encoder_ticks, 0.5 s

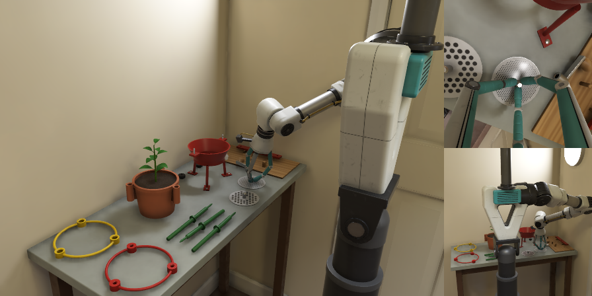R joints 42 73 -79 120 41 -65 146, 471 -394 839, 26 -12 -96, 4 -99 14, 8, tips 0 -8 199, 10 6 199, -9 5 199. Torso joints 465. Base. Camera -114 751 1488, 49 -78 -38, -84 -54 2
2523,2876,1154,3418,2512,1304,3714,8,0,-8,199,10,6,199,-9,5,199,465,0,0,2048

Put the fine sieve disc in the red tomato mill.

2596,2926,1217,3507,2625,1211,3654,0,0,1,196,-2,-1,194,2,-1,194,465,0,0,2048
